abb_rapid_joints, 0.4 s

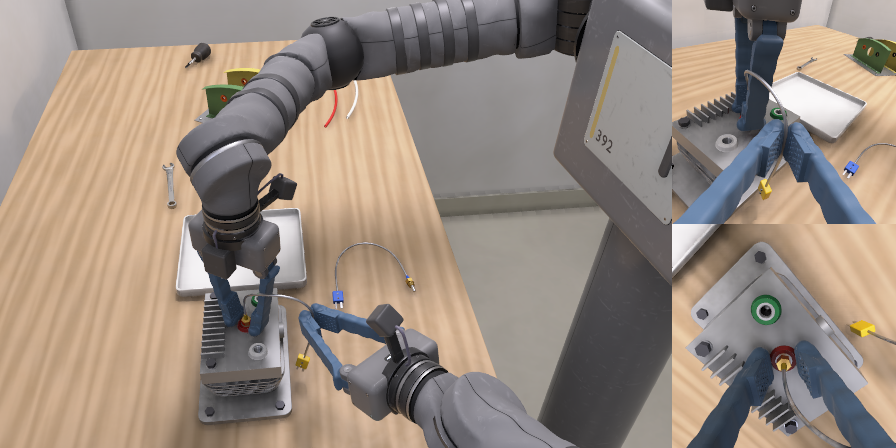R joints 79 17 -78 80 -142 119 151, 582 -43 89, 0 0 -100, -76 65 0, 21. L joints 74 55 -103 121 134 9 111, 503 19 126, 43 -87 -24, -90 -44 -1, 0. Camera 610 531 731, -19 -73 -65, -97 26 0
T_ROB_R: MoveAbsJ [79.3,16.9,-78.0,79.8,-142.1,119.1,151.3], vmax, fine, tool0;
T_ROB_R: g_MoveTo 20.6;
T_ROB_L: MoveAbsJ [74.2,54.8,-103.1,121.2,134.0,8.5,111.2], vmax, fine, tool0;
T_ROB_L: g_MoveTo 0.4;

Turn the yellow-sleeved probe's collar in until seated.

T_ROB_R: MoveAbsJ [81.9,17.2,-80.6,79.8,-138.1,117.1,135.2], vmax, fine, tool0;
T_ROB_L: g_MoveTo 0.0;
